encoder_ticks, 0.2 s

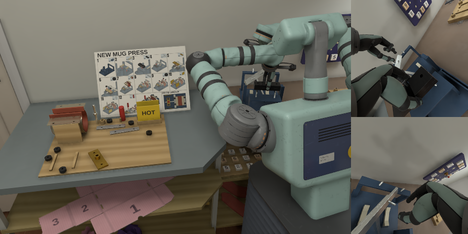R joints 136 53 -100 94 -135 126 -102, 587 -157 174, 0 0 -100, 49 -87 0, 15, tips 12 20 105, 13 59 105, 5 37 62. L joints 120 35 -69 111 102 -101 109, 463 -87 143, -1 2 -100, -89 46 2, 33, tips 13 -15 104, 17 -60 105, 3 -61 106. Torso joints 112. Base. Camera -452 591 688, 81 -23 -54, -29 -96 -3
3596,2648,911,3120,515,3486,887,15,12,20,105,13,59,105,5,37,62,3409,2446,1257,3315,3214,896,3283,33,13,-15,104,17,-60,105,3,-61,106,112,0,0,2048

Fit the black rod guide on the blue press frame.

3596,2648,911,3120,515,3486,887,14,12,20,105,13,58,105,5,36,62,3404,2444,1255,3317,3207,898,3285,19,14,-39,98,17,-45,101,4,-51,103,112,0,0,2048
